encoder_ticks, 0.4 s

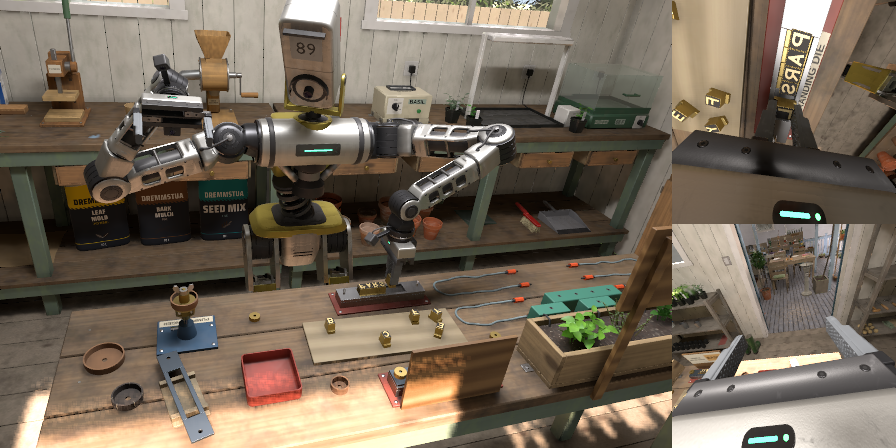R joints 34 71 32 139 -108 90 32, 368 -345 1296, 98 2 -21, 4 -100 8, 110. L joints 109 44 -127 131 -94 64 -7, 316 164 891, 0 0 -100, -100 1 0, 21. Torso joints 412. Base. Camera 1263 -335 1616, -83 29 -48, 28 96 9
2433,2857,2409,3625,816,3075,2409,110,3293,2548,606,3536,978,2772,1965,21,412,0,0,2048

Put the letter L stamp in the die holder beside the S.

2434,2859,2409,3624,817,3075,2410,110,3244,2560,635,3531,945,2793,1972,12,411,0,0,2048
